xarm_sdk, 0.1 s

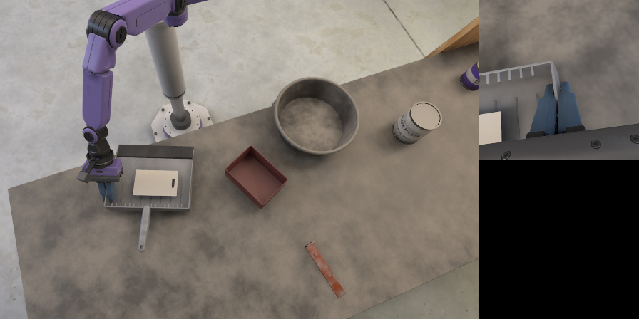R 562 -318 872, 57 -22 -79, -36 -93 0, 7. Camera 899 -91 1848, -30 18 -94, 36 93 6
arm.set_servo_cartesian([562.5, -318.5, 871.6, -179.8, -37.9, -21.3])
arm.set_gripper_position(63)

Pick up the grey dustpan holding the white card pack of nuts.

arm.set_servo_cartesian([562.5, -318.5, 876.6, -179.8, -37.9, -21.4])
arm.set_gripper_position(0)
